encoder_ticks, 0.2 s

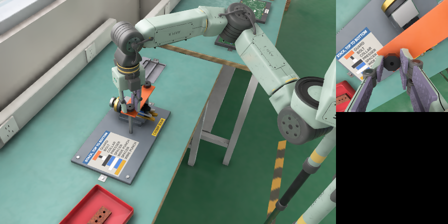R joints 36 111 -86 95 -69 92 92, 725 125 147, 0 0 -100, -53 -85 0, 27. Torso joints 614. Base. Camera 344 685 806, 28 -64 -71, -89 -46 6
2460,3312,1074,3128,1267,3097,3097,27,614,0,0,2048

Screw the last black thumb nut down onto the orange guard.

2460,3314,1074,3129,1268,3097,3461,17,614,0,0,2048
